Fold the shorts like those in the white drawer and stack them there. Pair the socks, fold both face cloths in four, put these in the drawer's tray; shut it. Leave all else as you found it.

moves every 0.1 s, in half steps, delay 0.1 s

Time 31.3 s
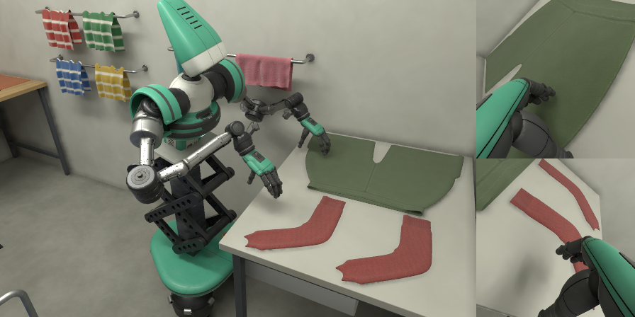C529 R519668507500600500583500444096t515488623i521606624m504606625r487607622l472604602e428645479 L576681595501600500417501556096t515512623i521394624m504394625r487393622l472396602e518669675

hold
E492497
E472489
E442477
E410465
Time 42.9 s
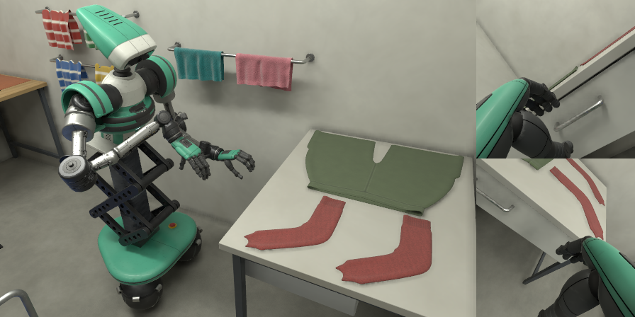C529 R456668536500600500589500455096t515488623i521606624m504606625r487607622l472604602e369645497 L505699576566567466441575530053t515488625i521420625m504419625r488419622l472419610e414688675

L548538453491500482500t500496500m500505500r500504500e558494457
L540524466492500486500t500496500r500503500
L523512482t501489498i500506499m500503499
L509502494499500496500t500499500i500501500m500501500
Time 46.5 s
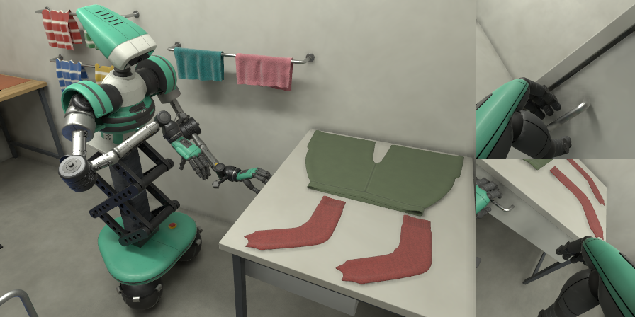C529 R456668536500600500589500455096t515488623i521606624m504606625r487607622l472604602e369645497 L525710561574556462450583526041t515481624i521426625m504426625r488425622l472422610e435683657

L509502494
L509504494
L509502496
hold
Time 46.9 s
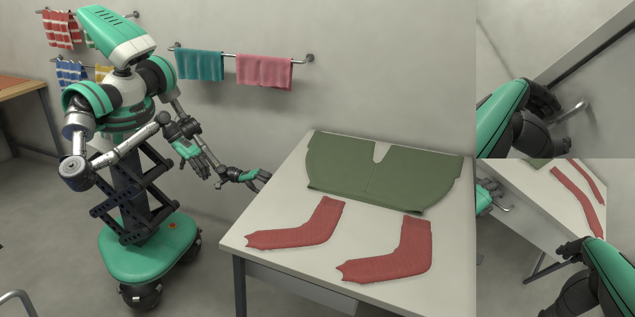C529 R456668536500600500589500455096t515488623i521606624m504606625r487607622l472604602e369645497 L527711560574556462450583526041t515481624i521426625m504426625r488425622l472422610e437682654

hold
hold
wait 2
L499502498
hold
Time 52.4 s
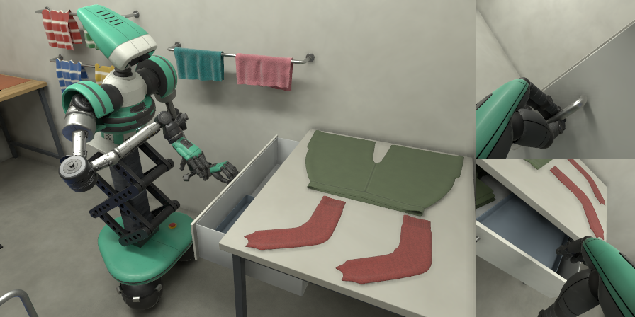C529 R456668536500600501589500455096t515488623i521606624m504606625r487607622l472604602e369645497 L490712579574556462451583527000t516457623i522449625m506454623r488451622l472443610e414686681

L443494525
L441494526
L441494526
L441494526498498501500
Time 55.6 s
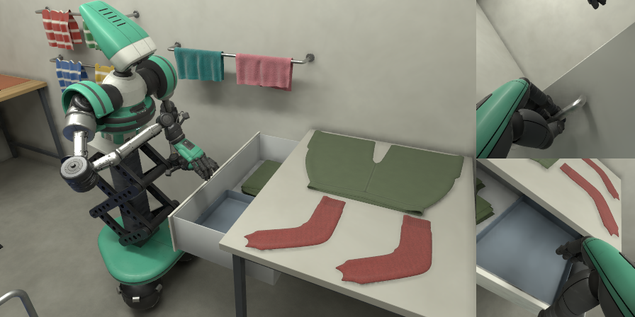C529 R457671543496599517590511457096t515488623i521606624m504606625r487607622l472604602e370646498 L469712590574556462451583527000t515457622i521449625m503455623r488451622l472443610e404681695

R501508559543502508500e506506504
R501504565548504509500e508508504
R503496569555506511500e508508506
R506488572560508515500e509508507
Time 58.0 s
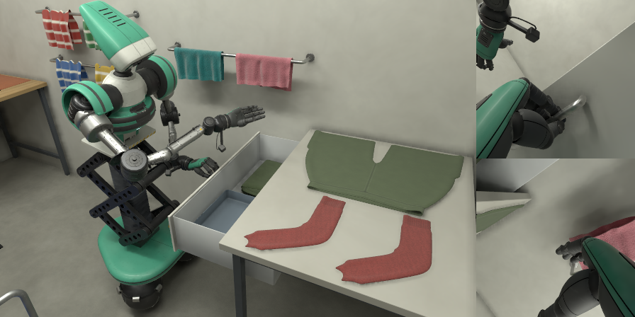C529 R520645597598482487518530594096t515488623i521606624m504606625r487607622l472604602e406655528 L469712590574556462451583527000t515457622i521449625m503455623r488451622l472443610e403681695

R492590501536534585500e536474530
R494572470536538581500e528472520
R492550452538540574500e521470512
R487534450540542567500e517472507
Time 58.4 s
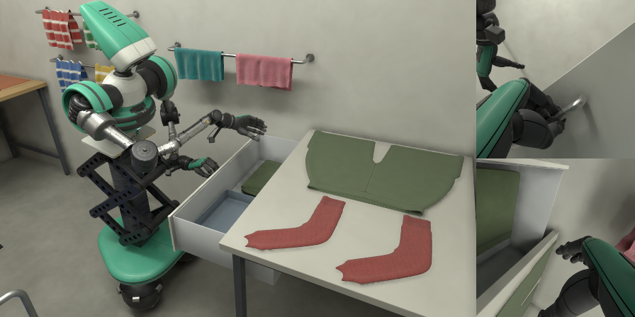C529 R519667598583546469526517595096t515488623i521606624m504606625r487607622l472604602e413650535 L469712590574556462451583527000t515457622i521449625m503455623r488451622l472443610e403681695

R481520458538540561500e516474503
R476512468536534555500e514476504
R473502478532530550500e511478502
R471492484528526545500e511478502
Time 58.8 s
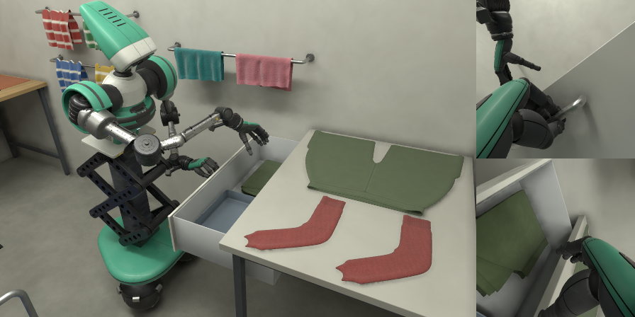C529 R515675589543585469547508588096t515488623i521606624m504606625r487607622l472604602e416645536 L469712590574556462451583527000t515457622i521449625m503455623r488451622l472443610e403681695

R472490493526522540500e510482503
R473486496522518535500e507484502
R475484500519514530500e505486502
R479484501517512524500e504490501
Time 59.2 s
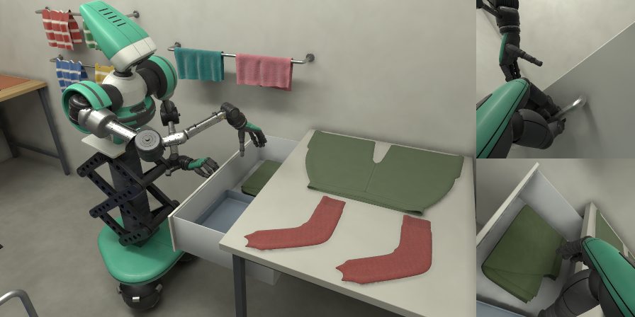C529 R508674587510598483559508580096t515488623i521606624m504606625r487607622l472604602e418641536 L469712590574556462451583527000t515457622i521449625m503455623r488451622l472443610e403681695

R484484501512508517500e503492501
R487490500508506512500e503494501
R491492503
hold
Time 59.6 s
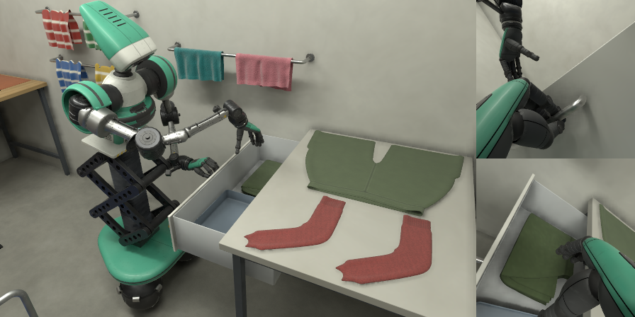C529 R504671587495600493563508577096t515488623i521606624m504606625r487607622l472604602e419639536 L469712590574556462451583527000t515457622i521449625m503455623r488451622l472443610e403681695

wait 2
R496496501500500500500
L487492505
L494492500
L506492494
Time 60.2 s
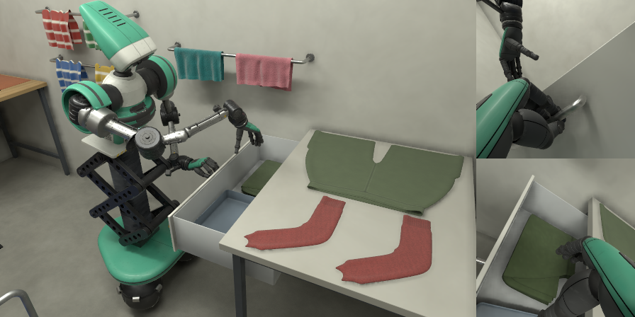C529 R504671587494600494563509577096t515488623i521606624m504606625r487607622l472604602e419639536 L469712590573556462451583527000t515457622i521449625m503455623r488451622l472443610e404681695

R498498501 L523492486
L537492479m501505497l501504499
L548488475t507463477
L554484473m501506497l500501500
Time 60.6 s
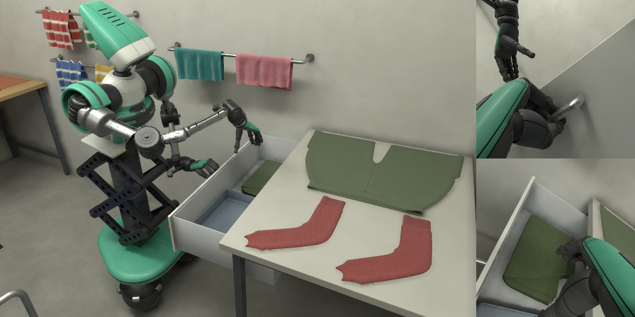C529 R503671588495600493563509577096t515488623i521606624m504606625r487607622l472604602e419639537 L472713588573557462450582527000t515456622i521451625m505457621r489457619l473448609e405683692

L561486468m499505497
L563486468498498501500
L564486470l500501500
L562486470
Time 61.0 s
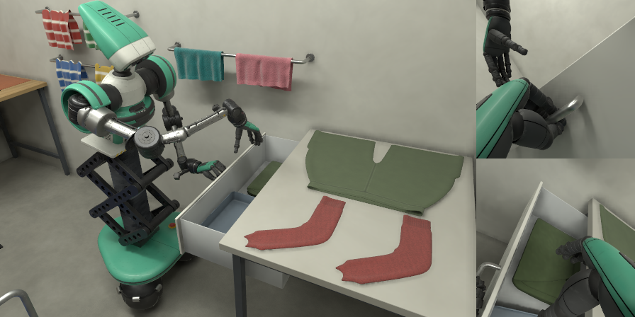C529 R503671588495600493563508577096t515488623i521606624m504606625r487607622l472604602e419639536 L481713583573556462450583526000t514458622i521454624m504458621r489458619l473449609e409685687

L562486470
L562486470
L562486470l500501500
L560486471
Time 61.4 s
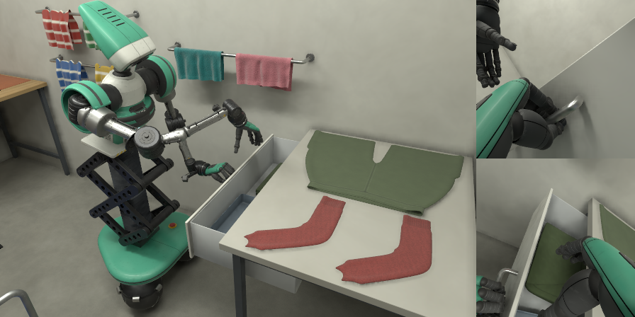C529 R503671588495600493563508577096t515488623i521606624m504606625r487607622l472604602e419639536 L491713578573556462450583526000t514458622i521454624m504458621r489458619l473449609e414686680

L560486471
L562486470
L562486470500500500500l500501500
L562486470
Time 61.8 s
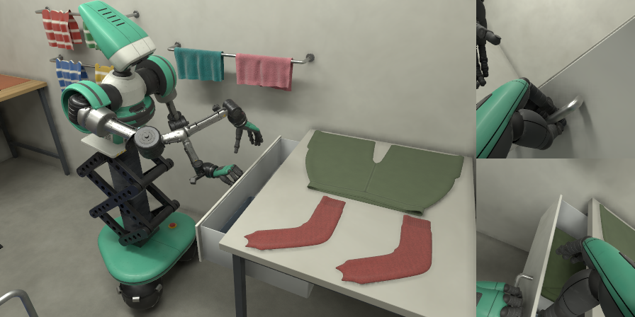C529 R503671588495600493563508577096t515488623i521606624m504606625r487607622l472604602e419639536 L501713573573556462450583526000t513458622i521454624m504458621r489458619l473450609e421687672

L562488470
L562488472
L560486473500498500500
L560486473
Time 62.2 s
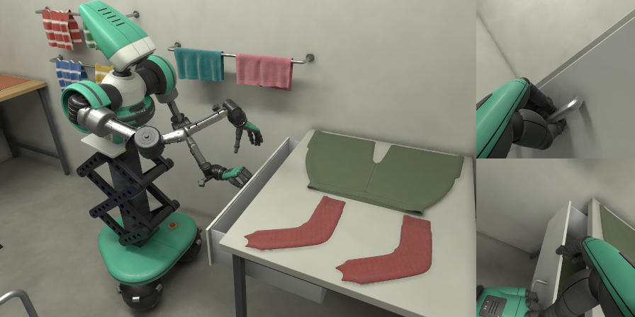C529 R503671587495600493563508577096t515488623i521606624m504606625r487607622l472604602e419639536 L511713568573556462450583526000t513458622i521454624m504458621r489458619l473451609e427686665

L562486472
L560488473
L554488477
L542486481
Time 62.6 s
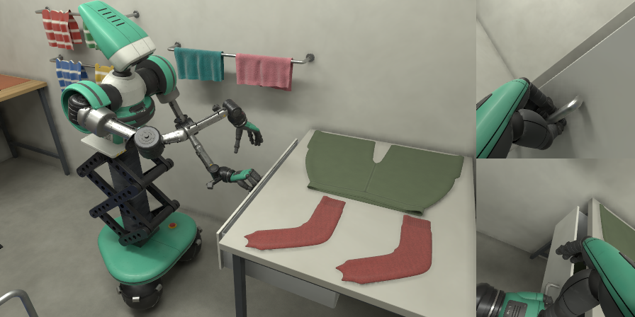C529 R503671587495600493563508577096t515488623i521606624m504606625r487607622l472604602e419639536 L519713563573556462450583526000t513458622i521454624m504458621r489458619l473451609e432684660

L530486490
hold
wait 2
L520486495
L523486492
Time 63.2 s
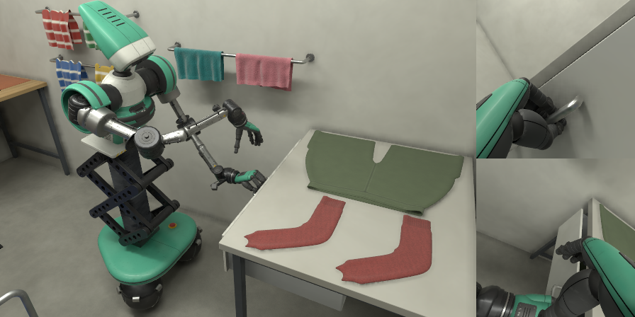C529 R503671587495600493563508577096t515488623i521606624m504606625r487607622l472604602e419639536 L522713562573557462450582526000t513458622i521454624m504458621r489458619l473451609e434683657

L526486491
L528486490
L528486490
L528486490
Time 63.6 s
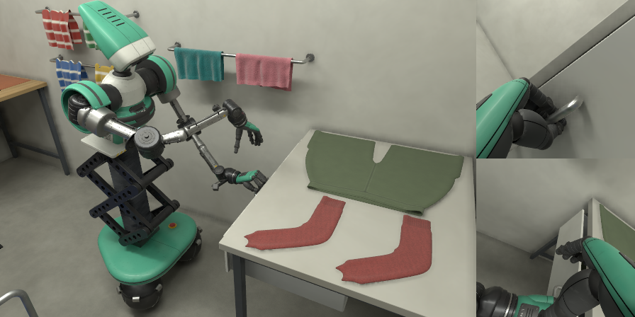C529 R503671587495600493563508577096t515488623i521606624m504606625r487607622l472604602e419639536 L524713561573557462450582526000t513458622i521454624m504458621r489458619l473451609e436682655

L528486490
L528484490
L528484490
L527484493
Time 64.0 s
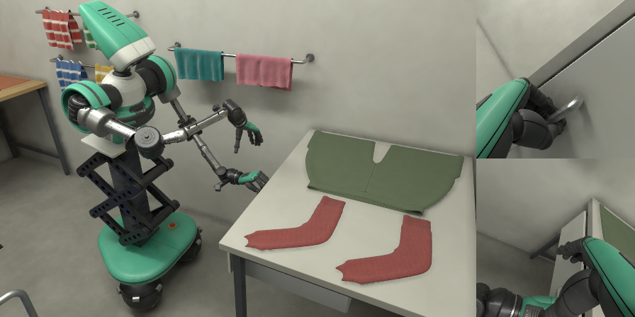C529 R503671587495600493563508577096t515488623i521606624m504606625r487607622l472604602e419639536 L526713560573557462450582526000t513458622i521454624m504458621r489458619l473451609e437682654

L527484493
L529484492499498498500
L528484490
L528484490i498519489
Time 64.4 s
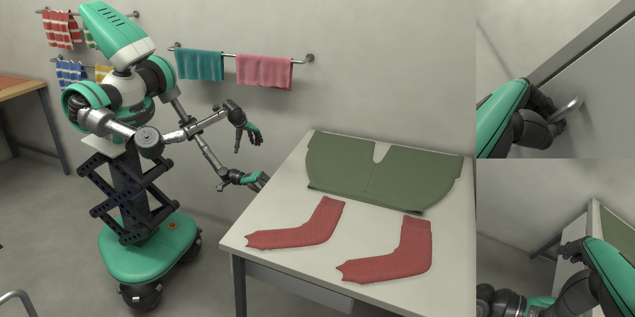C529 R503671587495600493563508577096t515488623i521606624m504606625r487607622l472604602e419639536 L529713558573556462450583526000t513458622i521454624m504458621r489458619l473451609e439681652

L529484492
L529484492
L529482492
L525482493
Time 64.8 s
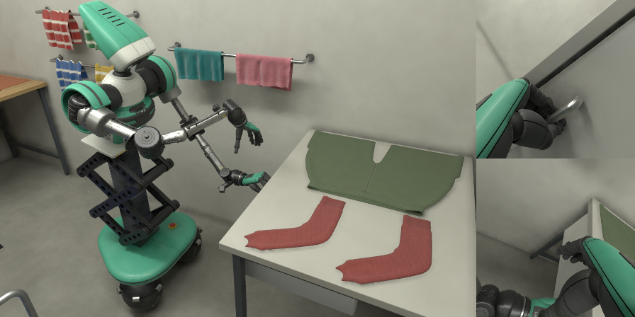C529 R503671587495600493563508577096t515488623i521606624m504606625r487607622l472604602e419639536 L531713557574556462450583526000t513458622i521455623m504458621r489458619l473451609e441679649

L500500500500500500500
hold
hold
hold
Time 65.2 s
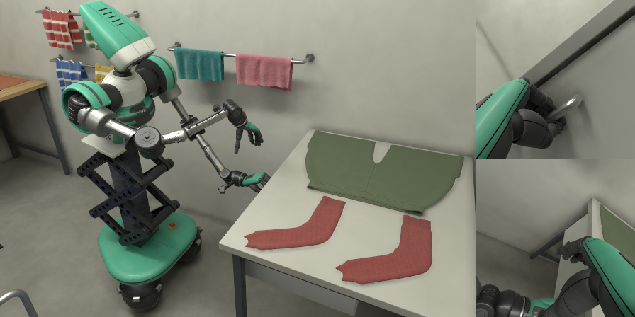C529 R504671587495600493563508577096t515488623i521606624m504606625r487607622l472604602e419639536 L531714557574556462450583526000t513456622i521454624m504456621r489458619l473451609e440679649

hold
hold
L500492500t508463478
L495490504t507469484i498516492m501504499r499498500l499499500
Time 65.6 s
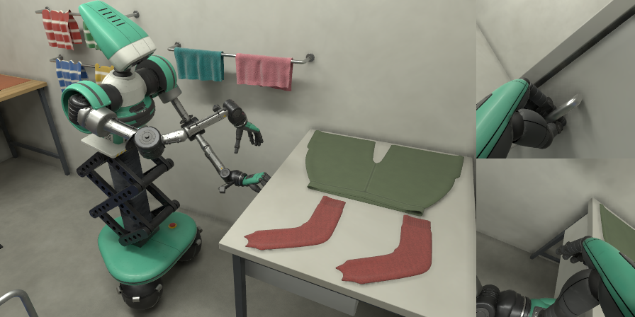C529 R504671587495600493563508577096t515488623i521606624m504606625r487607622l472604602e419639536 L531714557573556462450583526000t513456622i521453624m504456621r489458619l473451609e440679649

L491486505t504489495i499501499m500495502r498489502l499494500
L487484506t502502501i500495500m500491503r499490502
L487480505t501512502i500491500m500485503r500488501l500492500
L487482505t501508502i500496500m499491503r500495501
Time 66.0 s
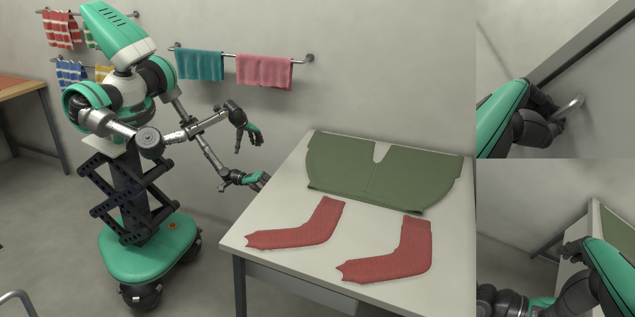C529 R504671587494600494563509577096t515488623i521606624m504606625r487607622l472604602e419639536 L529713558574556462450583526000t515459623i521448625m504451623r488448621l473446609e439680651

L491492503t501508500i500492500m500491501r500492501l499492501
Lt500511499i500489500m501490500r500489501l499489501
Lt500518499i500485500m501485500r500485500l500485500
Lt500511500i500488500m500488500r500487500l501488500
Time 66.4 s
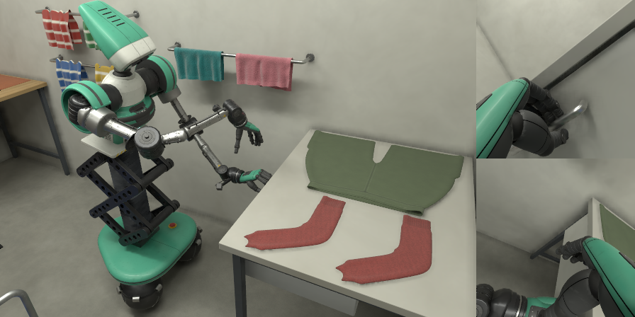C529 R504671587495600494563508577096t515488623i521606624m504606625r487607622l472604602e419639536 L528711559574556462450583526028t515477624i521434625m504434625r488434622l472432610e438681653

Lt500504500i500493500
Lt500498500m500495500l500497500
Li500497501m500496501
Li500497501m500496501
hold
Li500496501m500496501
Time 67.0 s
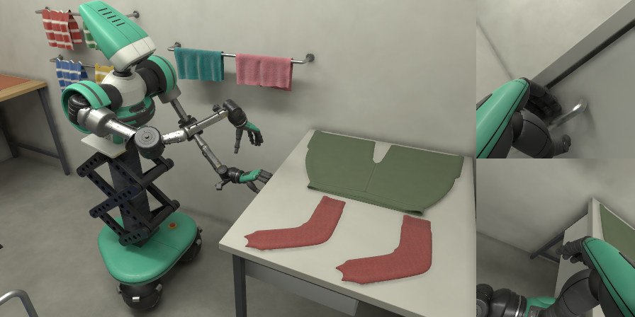C529 R504671587495600493563508577096t515488623i521606624m504606625r487607622l472604602e419639536 L528711559574556462450583526037t515480624i521428625m504428625r488426622l473424609e437681653

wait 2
R499498496m500499500r500499500 L484492510t500501500i500495500m500496501
R497498491m500499500r500498500l500499501 L464482523t500502500i500493500m500494501r500499500l500498500e476514542
R495498485t500507502i500497501m500498500 L443476537i500498500m500499500e464518561
R493496481502502499500t500502501i500498501m500498500r500498500 L435470546501500502500t500503500m500500499r500497500l500497500
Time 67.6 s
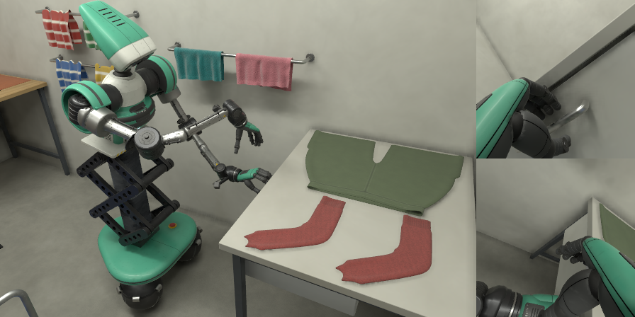C529 R503671586495600493563508577096t515488623i521606624m504606625r488605622l472604603e418639535 L523708562574556462450583526043t515481624i521423626m504423626r488425622l473423609e433684661

R495496480t500506502i500496501m500498500l500499501 L441470550500494506500
R495496480501502497500t499500500i500498501m500498500r500498500 L452470552501488510500t500503501i500499500m500498500r500497500l500497500
R495496479t500504501m500499500 L468472566505484515500t500503500m500498500r500497500
R493496481502500499500t500499500m500498500r500498500l500499501 L481474581507480519500t500502500i500498499m500498500l500498500e464500550
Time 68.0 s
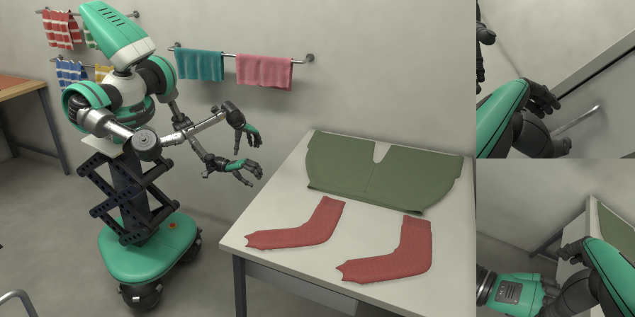C529 R502670582495600494564507576093t515493625i521600626m504603625r488603622l472602604e417640532 L512703572573559465446581524045t515483624i521423626m504423625r488423622l473420609e424686669

R493498481502500499500t500504501i499500500 L491476592507478521500t500503500i500497500m500497500r500497500l500497500e477494555
R495498480t500513502i500495501m500496500r500498500l500499501 L499478600507478521500t500502500m500498500l500498500
R495496480t500501500i500499500m500499500 L505478600507478521500t500504500i500496500m500497500r500496500l500497500
R495496480502502499500t500510501i500494501m500496500r500498500l500498501 L509476594507478521500t500502500i500498500r500498500
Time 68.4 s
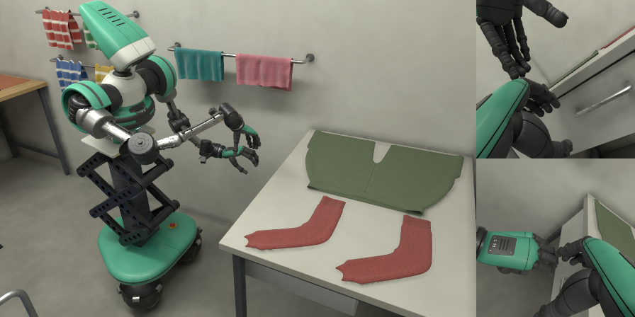C529 R501670578496600495564506576083t515501626i521598626m504600625r488601622l472600604e414641529 L509697594566572480430569518052t515487624i521420626m504420625r488419622l473417609e417685683

R495496480t500493498i500501499m500498500 L511476581507478521500t500504500i500496500m500496500r500496500l500497500e503490528
R495496479501502497500t500501500i500499500m500498500r500498500l500499500 L510476566505478520500t500502500i500498500m500498500r500498500e508494512
R495496479t501514501i500493501m500495501r500498500 L511474556500476519500t500503500i500498500m500497500r500498500l500498500e508500497
R495498480t500498499i500499499m500498500r500497500 L508472548498474520500i500498500r500498500l500498500e507504485
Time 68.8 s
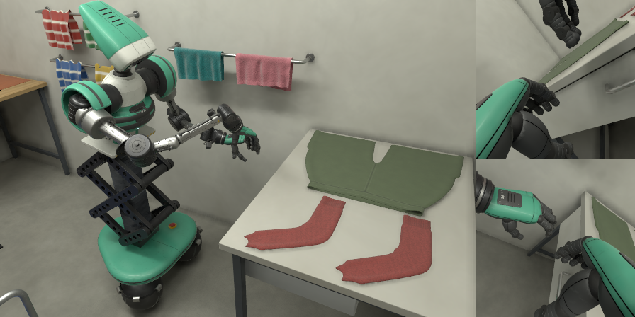C529 R500669574497600496565504576084t515499625i521597626m504598625r488599622l472597606e413642526 L510693609558581491420559510059t515490624i521416626m504416625r488416622l473414609e418683687

R493498481502500499500t500503500i500498500m500498500 L509472545498474520500
R493498481502502499500t500489498i500504499r500498500l499502499 L509472544496474518500t500502500i500498500m500499500r500498500l500499500
R495498479t500498500i501500500m500499500 L510472541496474518500m500499500
R495496479t500510500i500494500m500496500r500498500l499501500 L510470541498476518500m500498500r500499500l500499500
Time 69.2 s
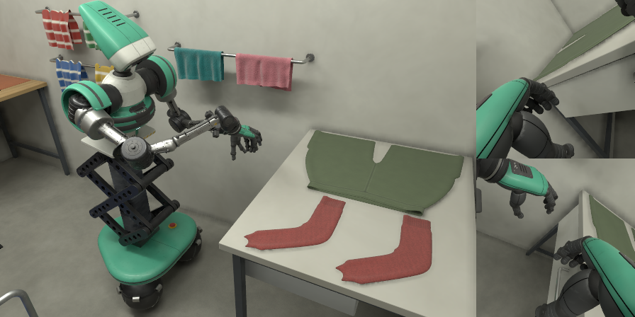C529 R499669570498600497566503575077t515503626i521595626m504595625r488596622l473594607e411642524 L512688620547588499412547493062t515492624i521414626m504415625r488414622l473411609e419684684

R495496480502500499500t500500499i500498499m500499500 L509470539498476518500
R493496481t500508500i500496500m500497500r500497500l500501500 L509472537496474518500t500501500i500499500r500499500
R493496481501502497500t500494499i500502500m500499500 L509472533496474518500
R495496480t500503500i500497500m500498500r500498500l500499500 L510470528498476518500t500502500i500498500m500499500r500498500l500498499
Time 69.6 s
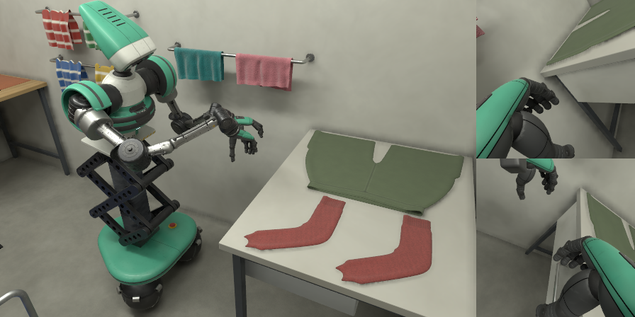C529 R498668565499600498566502575070t515507625i521591626m504592625r488594621l472594607e408643521 L513681629532595504409532472065t515493624i521413626m504413625r488412622l473411609e425685674

R495498479t500509500i500494500m500497500 L509470526498476518500r500499500e545490465
R495498479502500499500t500498500i500501500m500499500r500498500l500499501 L508470525496476518500m500498500r500499500
R493498481t500504500i500498500m500497500 L507470519496476518500m500499500r500499500l499497499
R493496481502502499500t500494499i500502500m500499500r500498500l500497501 L507470514498476518500t500501500i500499500m500499500l499496499e541486448
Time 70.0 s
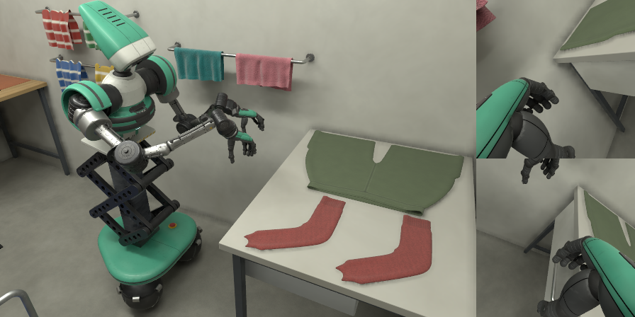C529 R497668561500600499567501574064t515510625i521588626m504590625r488592621l472593608e406643519 L515676634520598505412520458068t515495624i521412626m504412625r487411622l474412610e432684669

R497496484l500499501 L506474511499480515500e533486448
R498498488 L504480505498484511500e522488459
L501488502e513492476
L500496500501498502500
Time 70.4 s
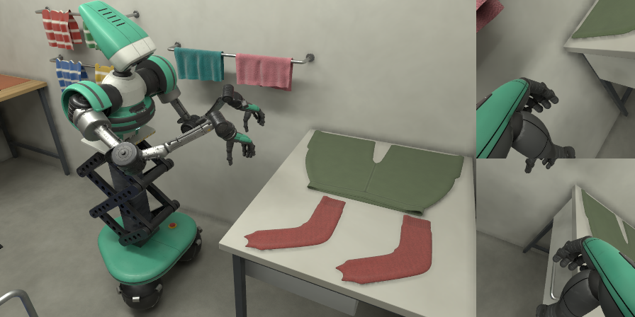C529 R496667558500600500568500574070t515505624i521589626m504589625r488590621l472592608e405643517 L515671636507600505418509443069t515495624i521411626m504411625r487411622l473409608e440681658

hold
hold
hold
B502500500
B507499501
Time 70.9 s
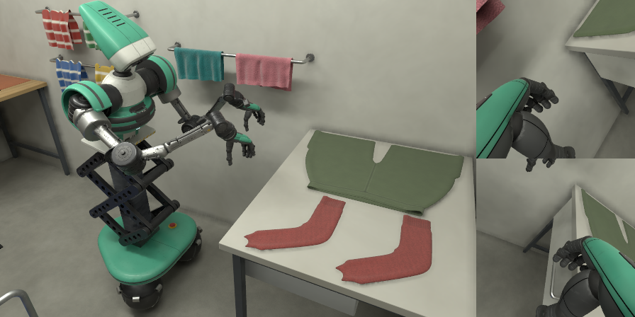C529 R496667558500600500568500574070t515504624i521589626m504589625r488590621l472592608e405644517 L515671636507600505418509444069t515495624i521411626m504411625r487411622l473409608e440681658

R499500498 L500500500 B512499502
B516499503
B520499504
B525498505
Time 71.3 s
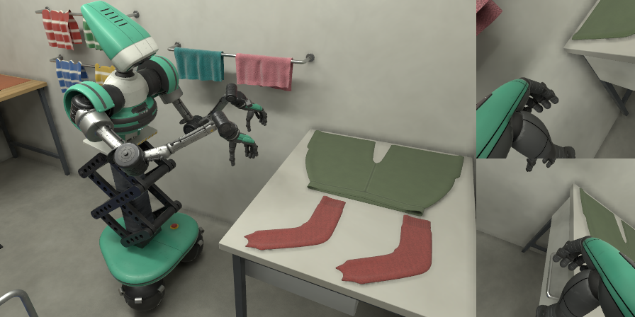C529 R501667555500600500567500574070t515504624i521589626m504589625r488590621l472592608e411644514 L520671634507600505418509443069t515495624i521411626m504411625r487411622l473409608e445681655

B528498505
B531498505
B534498506
B537498507
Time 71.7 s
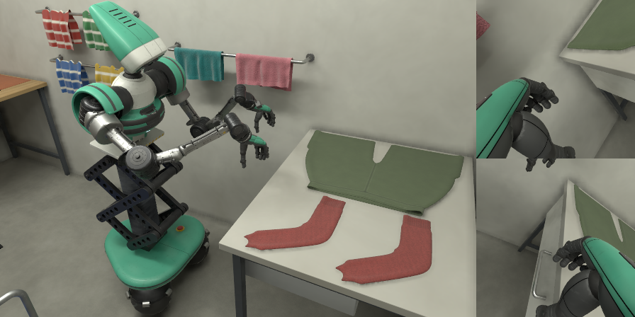C529 R511667552500600500566500575070t515504624i521589626m504589625r488590621l472592608e420644509 L528671631507600505419509442069t515495624i521411626m504411625r487411622l473409608e453681651

B538497507
B539497507
B539497507
B539498507
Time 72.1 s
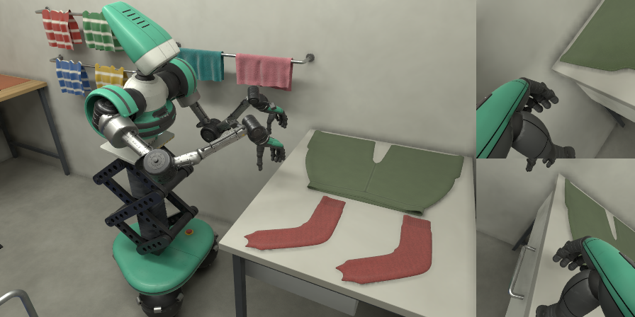C529 R526667546500600500565500576070t515504624i521590626m504589625r488590621l472592608e437644502 L542671626507600505420509440069t515495624i521411626m504411625r487411622l473409608e466681644

B538498507
B537498507
B536497506
B533497506
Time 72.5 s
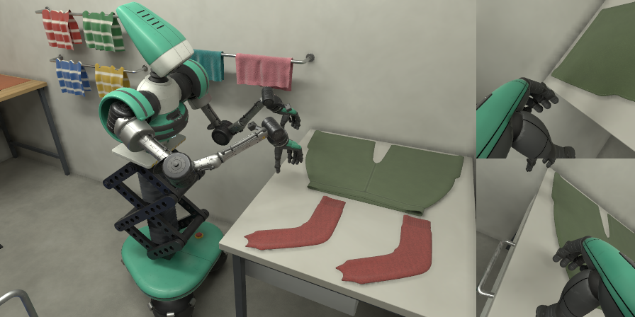C529 R542667542500600500563500578070t515504624i521590626m504589625r488590621l472592608e453644495 L556671621507600506421509439069t515495624i521411626m504411625r487411622l473409608e480681638

B530498505
B526498505
B523499504
B518499504
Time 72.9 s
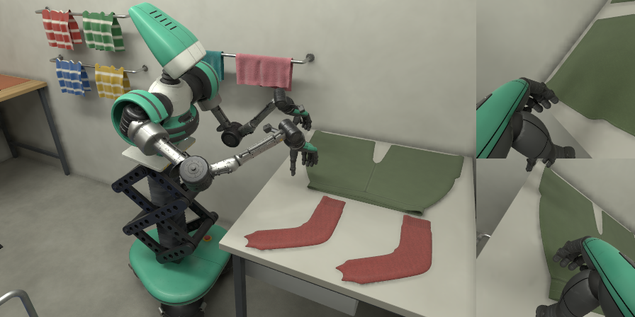C529 R554667537500600500562500579070t515504624i521590626m504589625r488590621l472592608e466644490 L568671617506600506422509437069t515495624i521411626m504411625r487411622l473409608e491681633

B514499502
B509499502
B505500501
hold
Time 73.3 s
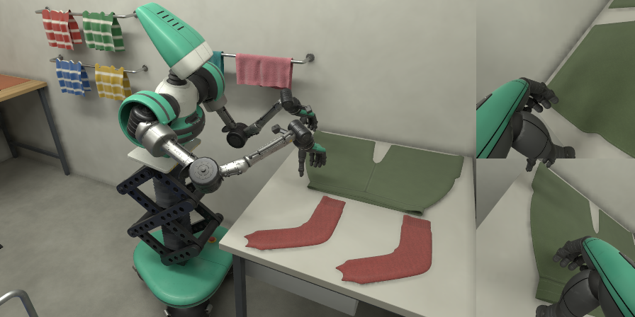C529 R561667536500600500561500579070t515504624i521590626m504589625r488590621l472592608e473644488 L573671616506600506423509437069t515495624i521411626m504411625r487411622l473409608e496681631

R499498502 L499498502
hold
hold
R507504504500496500500 L510500514500496500500
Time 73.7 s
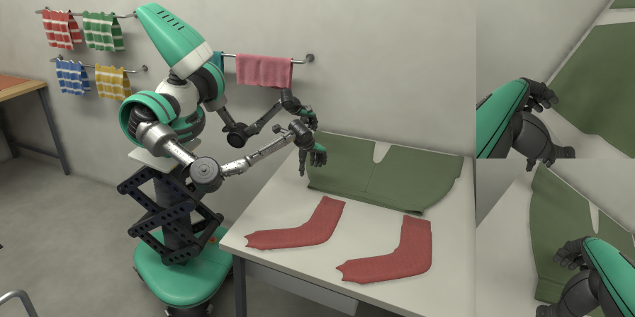C529 R561667536500600500561500579070t515504624i521590626m504589625r488590621l472592608e473644488 L573671616507600506423509437069t515495624i521411626m504411625r487411622l473409608e496681631

R517510510500494500500 L519502528499490502500
R525518516502490500500 L531506542497484503500
R527524518502488500500 L537510548497482503500
R524528515501486498500 L537514550497480503500
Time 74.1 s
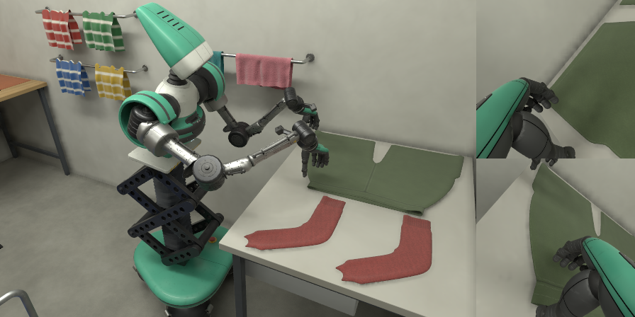C529 R565670538500600501556499583070t515504624i521590626m504589625r488590621l472592608e477643493 L578672623505600505429506430069t515495624i521411626m504411625r487411622l473409608e499679631

R521530511500486498500 L535520549497480503500
R515534509500488498500 L533524543498480500500
R510534508500490500500 L531528540498480500500
R507532504500494500500 L522528532498482500500
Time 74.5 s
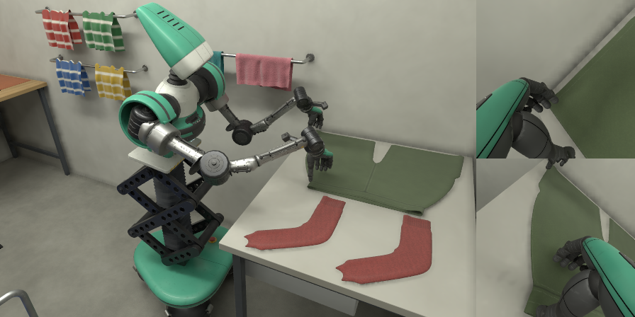C529 R569676540501600501549498587070t515504624i521590626m504589625r488590621l472592608e480643497 L585676631502600503438503422069t515495624i521411626m504411625r487411622l473409608e502677632

R505524503500496500500 L516526521498486500500
R500514500 L509516510
L503504503500498500500
hold
